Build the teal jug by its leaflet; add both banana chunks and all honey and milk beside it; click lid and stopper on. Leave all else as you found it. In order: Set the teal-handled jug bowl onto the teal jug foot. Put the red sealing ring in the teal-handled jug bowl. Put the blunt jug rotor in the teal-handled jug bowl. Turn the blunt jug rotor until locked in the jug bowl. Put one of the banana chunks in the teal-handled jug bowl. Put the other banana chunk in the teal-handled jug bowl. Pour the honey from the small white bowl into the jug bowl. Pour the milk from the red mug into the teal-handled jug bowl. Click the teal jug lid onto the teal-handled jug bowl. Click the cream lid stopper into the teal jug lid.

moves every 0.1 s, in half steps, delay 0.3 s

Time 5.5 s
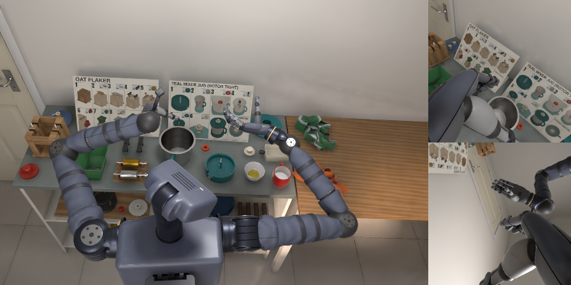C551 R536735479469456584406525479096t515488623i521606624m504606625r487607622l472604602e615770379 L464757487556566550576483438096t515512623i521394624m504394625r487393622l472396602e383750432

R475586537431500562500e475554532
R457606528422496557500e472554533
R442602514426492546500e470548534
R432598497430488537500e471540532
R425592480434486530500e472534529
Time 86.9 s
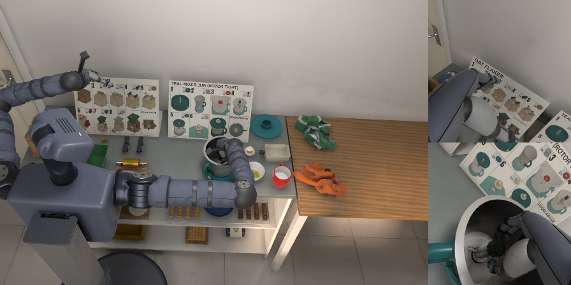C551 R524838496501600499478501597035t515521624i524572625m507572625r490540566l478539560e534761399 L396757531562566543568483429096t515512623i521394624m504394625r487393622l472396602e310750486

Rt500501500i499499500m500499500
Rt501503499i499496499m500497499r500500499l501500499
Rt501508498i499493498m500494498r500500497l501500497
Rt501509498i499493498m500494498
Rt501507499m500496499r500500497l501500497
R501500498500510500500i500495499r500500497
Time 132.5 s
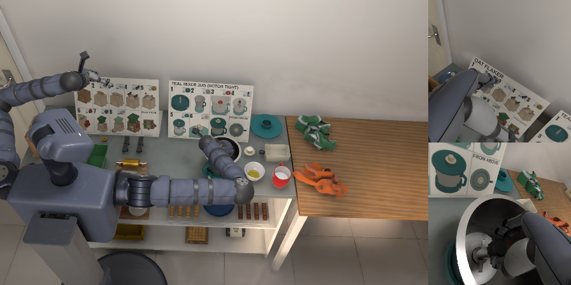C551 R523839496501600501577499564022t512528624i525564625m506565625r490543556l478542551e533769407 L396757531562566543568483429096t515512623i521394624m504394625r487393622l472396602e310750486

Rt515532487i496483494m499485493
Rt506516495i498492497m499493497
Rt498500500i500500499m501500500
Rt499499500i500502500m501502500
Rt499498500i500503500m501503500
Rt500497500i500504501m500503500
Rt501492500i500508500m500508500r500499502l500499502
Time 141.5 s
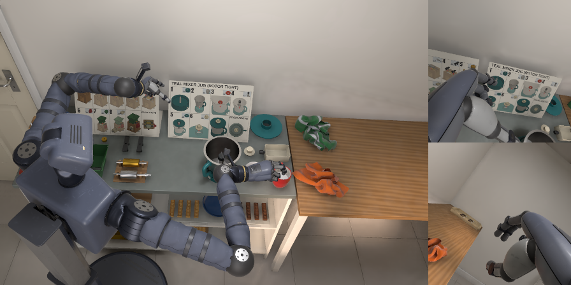C551 R570786437569571511571430510044t515517624i524576625m507576625r490541566l478539559e529771348 L461757515574566510528483406072t515512623i515395624m506457575r490460566l478461560e364750514

L437532556t500490500i500510500
L429532563t500489500i500512500
L424530563t500488500i500505500
L421528559t500490500i500505500
L421524557t500498500i500506499
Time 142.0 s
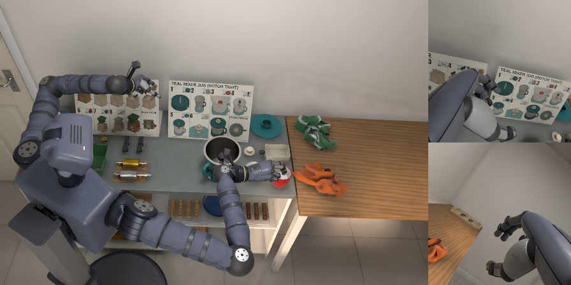C551 R570786437569571511571430510044t515517624i524576625m507576625r490541566l478539559e529771348 L449764527574566510528483406043t515495625i515418626m506457575r490460566l478461560e350755515

L419522556t501483497i502523495m500500498r500500498l501500498
L415522554499498502500t500497500i500499500m500499500r501500500l501500500
L414520551498498504500t500491499i500503500m500499500r501500500l501500500
L413518548495496506500t499505501i499489502r500500501l500500501
L412518546492494507500
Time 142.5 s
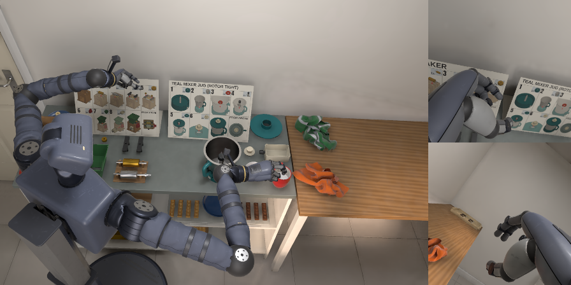C551 R570786437569571511571430510044t515517624i524576625m507576625r490541566l478539559e529771348 L427772543574566510528483406016t516478624i516436623m506457573r490460565l479461559e324762510

L412520541490494511500
L410520538491492513500
L409524535490492515500
L408526532488492514500
L410530529488492514500
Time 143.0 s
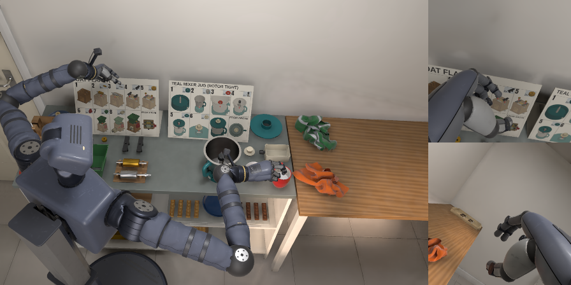C551 R570786437569571511571430510044t515517624i524576625m507576625r490541566l478539559e529771348 L404777555570571509533479408025t515481624i515425625m506456574r490460566l479461560e307763500

L412534525488492514500
L411538521488492514500
L412542519488492514500
L414548515488492514500
L416552512488490514500
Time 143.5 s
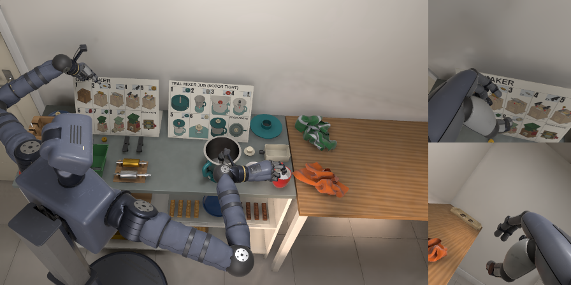C551 R570786437569571511571430510044t515517624i524576625m507576625r490541566l478539559e529771348 L376786564558581505544475414026t515481625i515425626m506456574r490460566l479461560e298763493

L420556509488490514500
L420560507490492515500
L424564505491492513500
L426568501488492514500
L428570500488492514500
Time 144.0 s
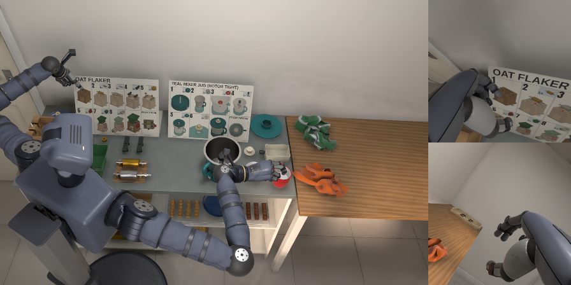C551 R570786437569571511571430510044t515517624i524576625m507576625r490541566l478539559e529771348 L352801567546589500554472421026t515481625i515425626m506456574r490460566l479461560e292763486

L433572500488492514500
L434574498488492514500
L436576497490492515500
L440580495490492515500
L443580494489492513500
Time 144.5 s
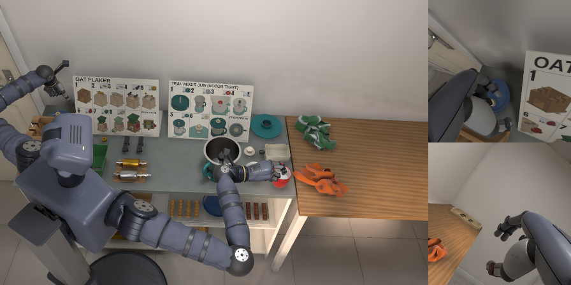C551 R570786437569571511571430510044t515517624i524576625m507576625r490541566l478539559e529771348 L333819567535593493563471428026t515481625i515425626m506456574r490460566l479461560e289763483

L447572494489492513500
L456564494492494512500
L470546496496496509500
L481528497497496505500
L490512497
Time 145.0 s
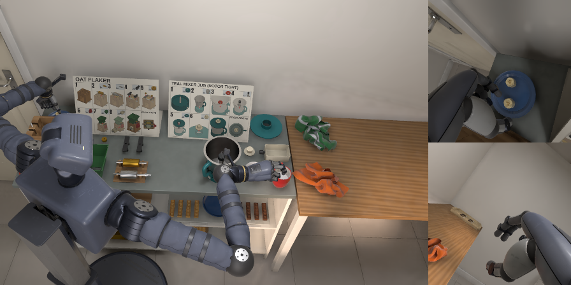C551 R570786437569571511571430510044t515517624i524576625m507576625r490541566l478539559e529771348 L315842566523596485572473436026t515481625i515425626m506456574r490460566l479461560e290766485

hold
L500500500
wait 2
L502510501e504496506
L502522501
L502538501
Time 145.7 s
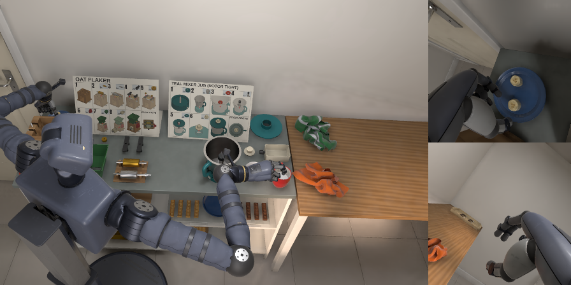C551 R570786437569571511571430510044t515517624i524576625m507576625r490541566l478539559e529771348 L311848565520597484574474438026t515481625i515425626m506456574r490460566l479461560e291768486

L500552500499500502500
L499548502
L500540500
L500526500
L500514500
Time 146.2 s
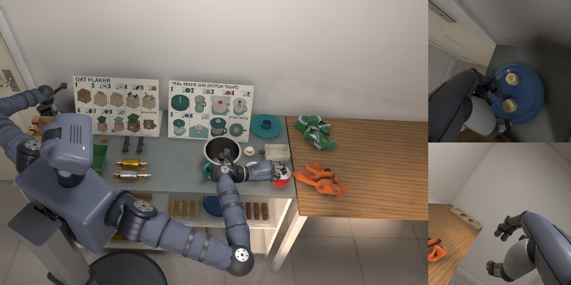C551 R570786437569571511571430510044t515517624i524576625m507576625r490541566l478539559e529771348 L311856565520597483574474438026t515481625i515425626m506456574r490460566l479461560e294770488

hold
hold
Lt500494500i500505500
L498500499t500493500
Lt500494500i500506500
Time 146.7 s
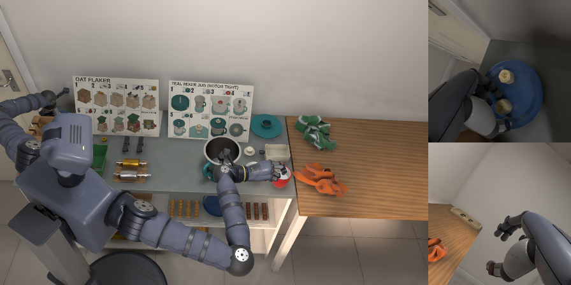C551 R570786437569571511571430510044t515517624i524576625m507576625r490541566l478539559e529771348 L311862565520597483574474438026t515481625i515425626m506456574r490460566l479461560e296772490

Lt500495500i500506500
Lt500495500i500506500
Lt500495500i500506500
Lt500498499i500503499
Lt501494498i501507498m500500498r500500498l500500498
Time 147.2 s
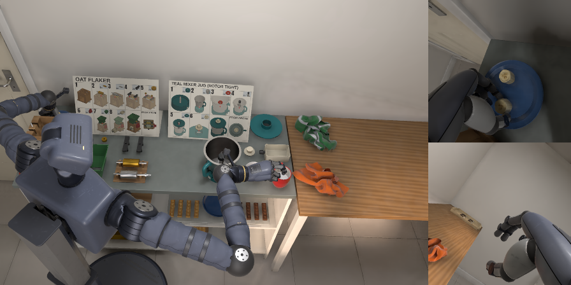C551 R570786437569571511571430510044t515517624i524576625m507576625r490541566l478539559e529771348 L311862565520597483574474438014t515473625i515432626m506456574r490460566l479461560e296772490

Lt501493498i501507498m500500497r500500497l501500497
Lt501492498i501508498m500500497r500500497
Lm500500497r500500497l501499497
Lm500500497r500500497
Lm500500497r500500497l500500498
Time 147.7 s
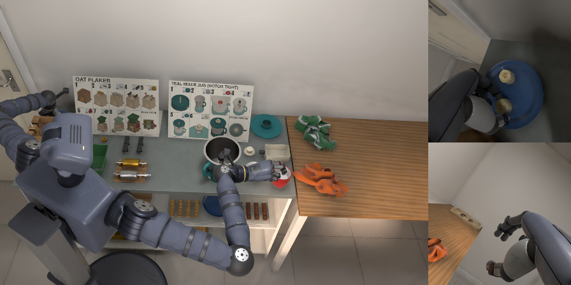C551 R570786437569571511571430510044t515517624i524576625m507576625r490541566l478539559e529771348 L311862565520597483574474438012t515472624i515434626m506456572r490460564l479461558e296772490

Lt500493499m500500497r500500497l500500498
hold
Lm500500497r500499498l500499498
L500494500
L500486500
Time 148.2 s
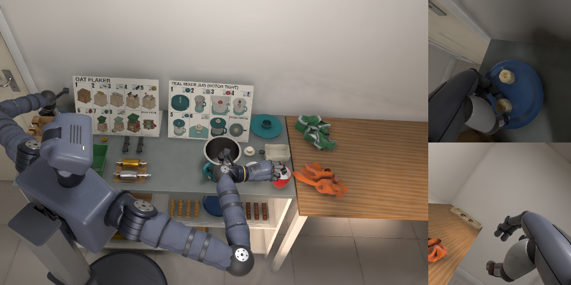C551 R570786437569571511571430510044t515517624i524576625m507576625r490541566l478539559e529771348 L311862565520597483574474438012t515472624i515434625m506456567r490460559l479460554e296772490

L503470499500502500500r499499499
L505454498501504498500
L511436496504508497500
L520422492504512496500
L537416485505518494500
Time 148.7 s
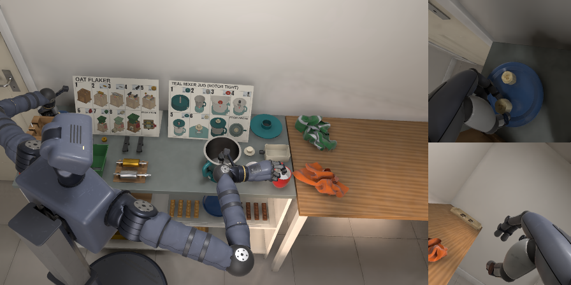C551 R570786437569571511571430510044t515517624i524576625m507576625r490541566l478539559e529771348 L312858565520597483574474437012t515472624i515434625m506456565r490459558l478459552e295771489

L553420479506522492500
L568430476508524493500
L578440474508524493500
L584450470506526492500
L589456468506526492500
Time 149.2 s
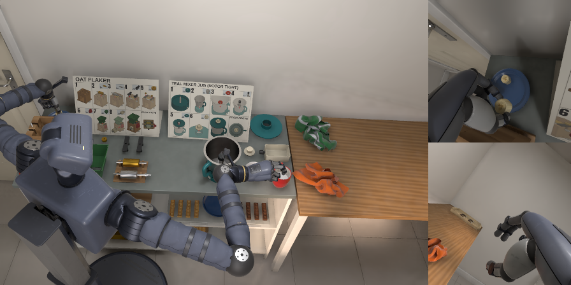C551 R570786437569571511571430510044t515517624i524576625m507576625r490541566l478539559e529771348 L320838562522596485563475427012t515472625i515434625m506456564r490458557l478459552e288764482

L592464468507524490500
L595468467509524491500
L596474465508524493500
L597478466506524492500
L597480468507524490500
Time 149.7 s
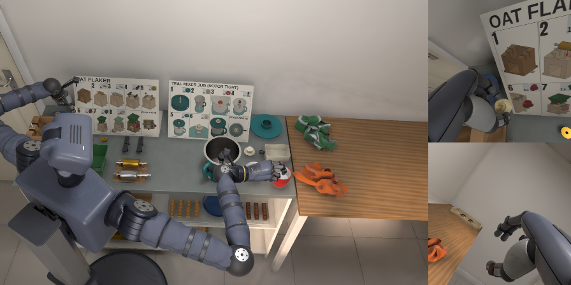C551 R570786437569571511571430510044t515517624i524576625m507576625r490541566l478539559e529771348 L344825554525596487542477412012t515472624i515434625m506456564r490458557l478459552e286762479

L597480466509526491500
L597484466508526493500
L597486466506524492500e530508537
L597488466507524490500
L597486466509524491500
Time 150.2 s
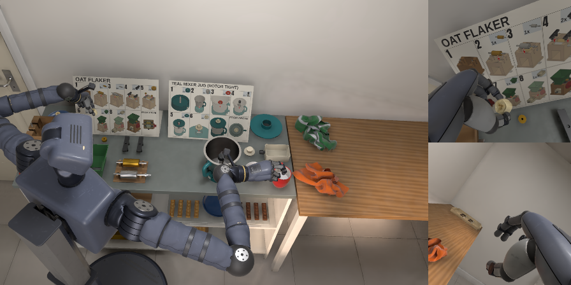C551 R570786437569571511571430510044t515517624i524576625m507576625r490541566l478539559e529771348 L374818543530595489516484403012t515472624i515434625m506456564r490458557l478459552e291764485

L598492464508524493500
L598492464508524493500
L598492464509524491500
L597492466509524491500
L599494467507524490500
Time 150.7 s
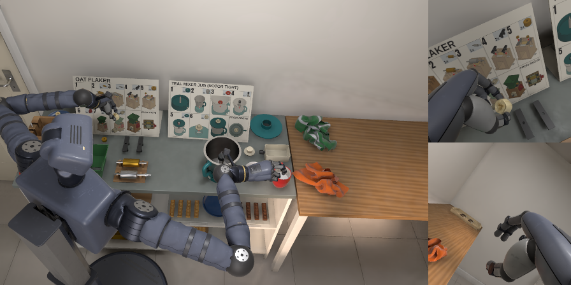C551 R570786437569571511571430510044t515517624i524576625m507576625r490541566l478539559e529771348 L398815535534593489494490401012t515472625i515434625m506456564r490458557l478459552e302768496

L599496467507524490500e568514534
L598496464508526493500
L598496464509526491500
L597498466509524491500
L597498466509522491500
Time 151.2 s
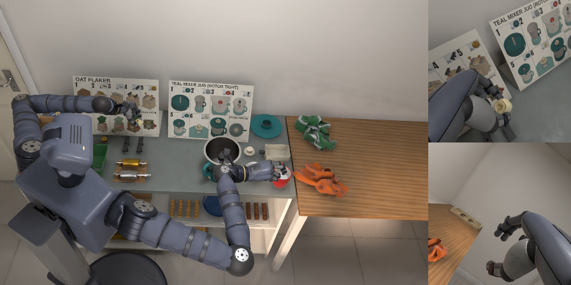C551 R570786437569571511571430510044t515517624i524576625m507576625r490541566l478539559e529771348 L426813525538591487471499404012t515472625i515434625m506456564r490458557l478459552e319773507

L597498466509524491500
L598500464508524493500
L597500466508524493500
L597500466509524491500
L597502466509524491500
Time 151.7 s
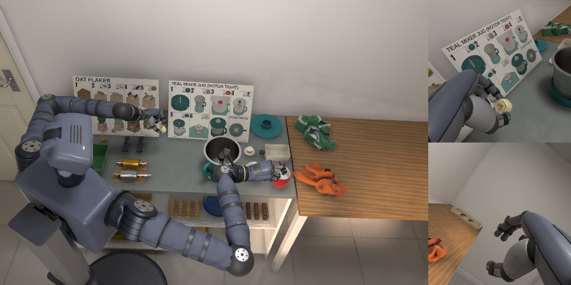C551 R570786437569571511571430510044t515517624i524576625m507576625r490541566l478539559e529771348 L454812515542590485449509415012t515472625i515434625m506456564r490458557l478459552e341778513

L597502466509524491500
L599502467509524491500
L599504467509524491500
L597504466509524491500
L597502466507524490500
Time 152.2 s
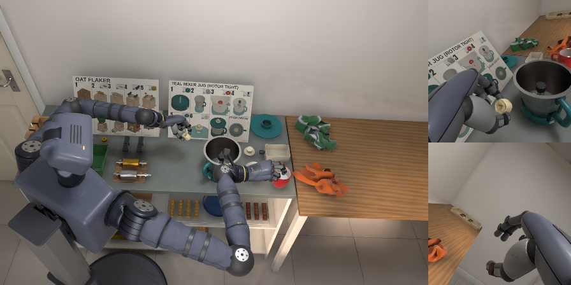C551 R570786437569571511571430510044t515517624i524576625m507576625r490541566l478539559e529771348 L485813504544588482430521432012t515472625i515434625m506456564r490458557l478459552e364781513

L598504468509524491500
L596504469509522491500
L588504470506520492500
L578504474506518492500
L555502483505514494500
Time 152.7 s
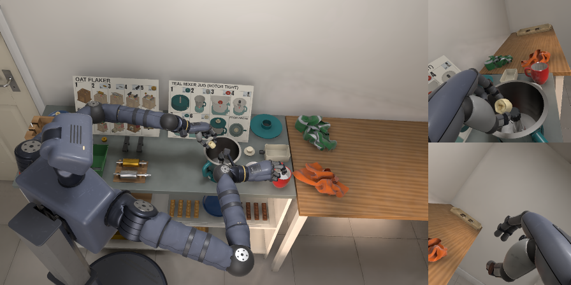C551 R570786437569571511571430510044t515517624i524576625m507576625r490541566l478539559e529771348 L510814495546586478419530450012t515472625i515434625m506456564r490458557l478459552e388780506

L535500493504508496500
L516500499
Lt499493498r500499500
hold
hold
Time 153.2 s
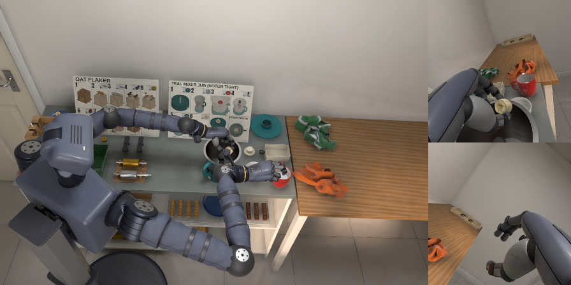C551 R571786437569571511571430510044t515517624i524576625m507576625r490541566l478539559e529771348 L529815489547585476414537466012t515472625i515434625m506456564r490458557l478459552e406776496

L499508502
L498520504
L497536505
L497550505
L499560502498502499500
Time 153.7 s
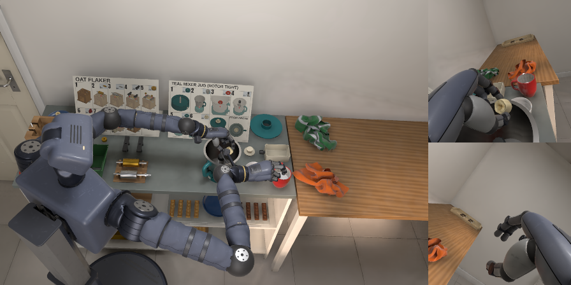C551 R570786437569571511571430510044t515517624i524576625m507576625r490541566l478539559e529771348 L529816489547585476414538465012t514472624i515434625m506456564r490458557l478459552e406777496

L500562500
L500554500500500500500
L499542502
L500526500
L500516500t501495499i501506499
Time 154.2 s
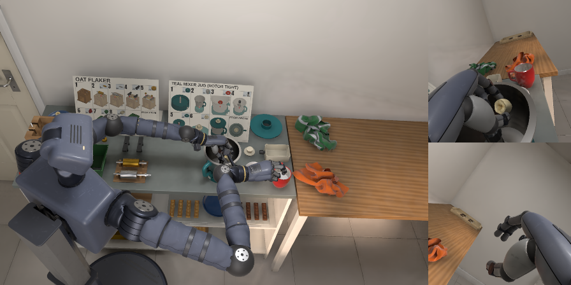C551 R570786437569571511571430510044t515517624i524576625m507576625r490541566l478539559e529771348 L529830490547585475414538466012t514472624i515434625m506456564r490458557l478459552e407784493

L499506502t500498500i500502500
Lt500501500i500499500
Lt500502500i500498500
Lt500503500i500497500
Lt500504500i500496500
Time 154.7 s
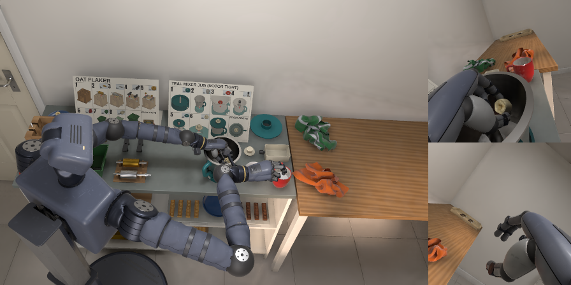C551 R570786437569571511571430510044t515517624i524576625m507576625r490541566l478539559e529771348 L529837490547585475414538466012t514472624i515433626m506456564r490458557l478459552e408788490

Lt501504500m500501505r500500503l500500502
Lm500500506r500500504l500500503
Lt501501500m500500506r500500504l500501503
Lm500500505r500503504
Lr500502504l500500502
